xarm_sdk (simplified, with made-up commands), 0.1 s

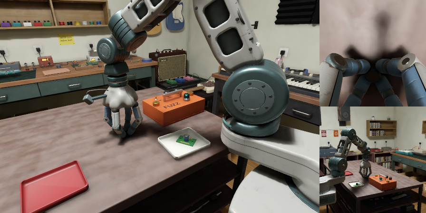R 544 215 902, -2 0 -100, 72 -69 -2, 19, tips 0 -19 156, 20 0 157, 0 19 157, -18 0 157. Base. Camera 29 404 1222, 77 -50 -41, -55 -83 -3
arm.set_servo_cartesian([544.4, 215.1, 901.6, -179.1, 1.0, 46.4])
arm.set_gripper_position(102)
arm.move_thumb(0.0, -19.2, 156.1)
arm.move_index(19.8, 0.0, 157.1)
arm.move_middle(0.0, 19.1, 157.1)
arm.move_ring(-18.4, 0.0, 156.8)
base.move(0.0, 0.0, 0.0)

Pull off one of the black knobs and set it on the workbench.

arm.set_servo_cartesian([544.2, 214.7, 897.8, -179.1, 0.8, 46.4])
arm.set_gripper_position(22)
arm.move_thumb(0.0, -1.0, 146.8)
arm.move_index(-12.2, 1.0, 137.1)
arm.move_middle(1.0, -11.8, 137.1)
arm.move_ring(11.6, 1.0, 137.8)
